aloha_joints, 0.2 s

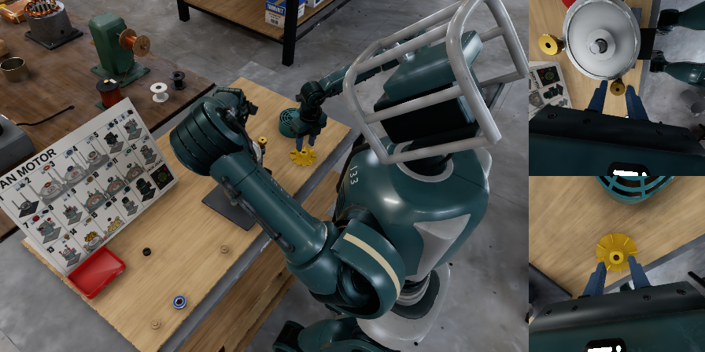R joints 98 61 -122 113 -97 65 -106, 400 -294 70, 1 0 -100, -38 -92 0, 40. L joints 131 8 -133 97 -47 58 137, 438 37 234, 1 -1 -100, -97 23 -2, 33. Torso joints 416. Base. Camera -4 547 979, 36 -54 -76, -81 -58 3
[2.294, 0.147, -2.315, 1.699, -0.816, 1.015, 2.394, 0.30, 1.719, 1.071, -2.137, 1.964, -1.685, 1.138, -1.852, 0.36, 0.416, 0.000, 0.000, 0.000]

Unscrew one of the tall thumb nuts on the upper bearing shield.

[2.234, 0.194, -2.236, 1.697, -0.910, 1.076, 2.099, 0.32, 1.718, 1.070, -2.138, 1.963, -1.686, 1.136, -1.852, 0.36, 0.417, 0.000, 0.000, 0.000]
